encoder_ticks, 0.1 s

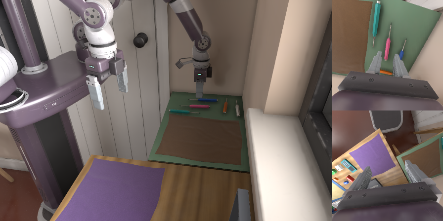R joints -26 7 12 114 0 47 26, 353 -44 1021, 0 0 -100, 0 100 0, 94. L joints 27 39 22 87 0 31 -5, 439 384 838, 0 0 -100, -37 93 0, 34. Torso joints 683. Base. Camera 803 -486 1371, -44 71 -55, 86 50 -3
1750,2126,2184,3346,2050,2584,2344,94,2358,2490,2303,3043,2047,2406,1986,34,683,0,0,2048

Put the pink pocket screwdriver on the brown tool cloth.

1749,2126,2184,3346,2047,2585,2348,94,2356,2506,2307,3032,2050,2391,2005,34,683,0,0,2048
